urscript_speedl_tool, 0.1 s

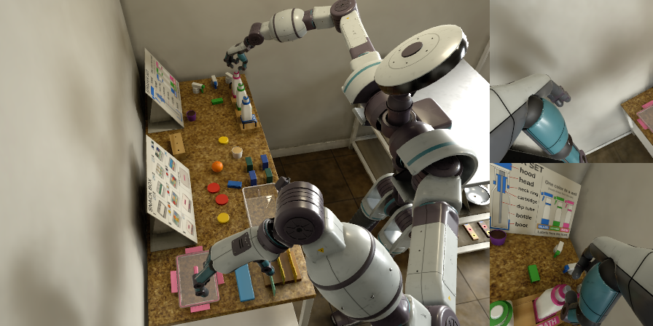R -80 1199 1824, -2 100 -2, -87 0 49, 14, tips 24 34 134, 26 82 136, 9 55 93. L -39 765 386, 0 100 0, 98 0 21, 119, tips 21 14 152, 30 -130 154, 6 -130 154. Base. Camera 1398, -2 73 68, 100 3 0

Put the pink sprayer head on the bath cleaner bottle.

speedl(in_tool([0.006, 0.000, -0.095, 0.00, 0.00, 0.00]), a=5) # right
rq_move(225) # right
set_thumb([0.000, 0.000, 0.000]) # right
set_index([0.000, 0.000, 0.000]) # right
set_middle([0.000, 0.000, 0.000]) # right
speedl(in_tool([0.000, 0.000, 0.000, 0.00, 0.00, 0.00]), a=5) # left
rq_move(0) # left
set_thumb([0.000, 0.000, 0.000]) # left
set_index([0.000, 0.000, 0.000]) # left
set_middle([0.000, 0.000, 0.000]) # left
set_base([0.000, 0.000, 0.00])
